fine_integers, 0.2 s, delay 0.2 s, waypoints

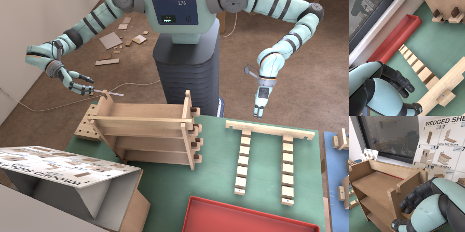R 527 -217 1129, -33 71 -62, 90 43 0, 20, tips 13 23 104, 18 55 105, 3 56 105. L 415 376 916, 0 -1 -100, -100 4 0, 20, tips 13 -23 104, 18 -55 106, 3 -55 105. Base. Camera 991 298 1692, -53 -26 -81, -23 96 -15
52656,-21747,112942,-12364,-19490,-6017,2020,1302,2278,10421,1767,5548,10522,343,5569,10516,41479,37587,91572,21710,-22595,32,1970,1269,-2313,10449,1773,-5540,10551,343,-5546,10487,0,0,0

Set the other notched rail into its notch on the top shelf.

52686,-21815,112927,-12363,-19488,-6017,2024,1310,2271,10421,1734,5576,10498,332,5599,10529,41912,38464,91038,21710,-22600,41,2021,1261,-2316,10450,1779,-5629,10555,344,-5608,10494,-25,-81,-8
